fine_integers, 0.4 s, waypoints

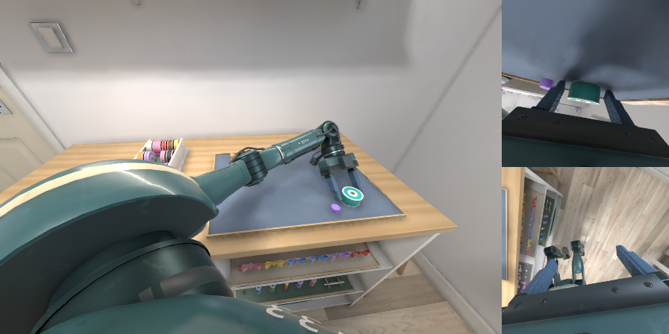R 379 -295 1107, 0 0 -100, 0 -100 0, 110. L 558 142 805, -27 -70 -66, 93 -36 0, 72. Base. Head 49 37. Camera 87 65 1185, 53 60 -60, 75 -66 0
37936,-29515,110671,31412,-20,11,11000,55770,14152,80460,20571,14171,-9405,7244,0,0,0,8516,6461

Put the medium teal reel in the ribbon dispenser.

37936,-29506,110668,31413,-13,11,11000,55770,14151,80483,20652,14273,-9351,2107,-11,-9,1,8510,6461
